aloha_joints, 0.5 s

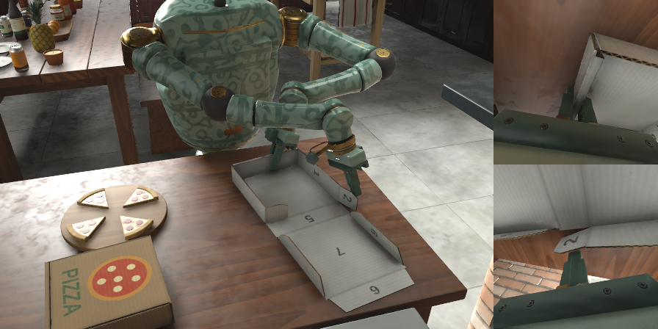R joints 83 -19 -77 41 80 -83 -8, 599 163 41, 29 21 -94, -96 0 -29, 0. L joints 88 34 -101 128 88 -75 28, 358 41 24, 0 -32 -95, 100 1 0, 9. Torso joints 243. Base. Camera 1359 -466 718, -78 33 -53, 41 91 -3
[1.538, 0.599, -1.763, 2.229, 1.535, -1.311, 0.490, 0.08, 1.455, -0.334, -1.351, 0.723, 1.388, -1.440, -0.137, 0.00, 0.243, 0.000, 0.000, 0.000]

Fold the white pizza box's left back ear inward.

[1.539, 0.597, -1.764, 2.228, 1.536, -1.312, 0.492, 0.00, 1.446, -0.168, -1.376, 0.900, 1.419, -1.448, -0.121, 0.04, 0.243, 0.000, 0.000, 0.000]
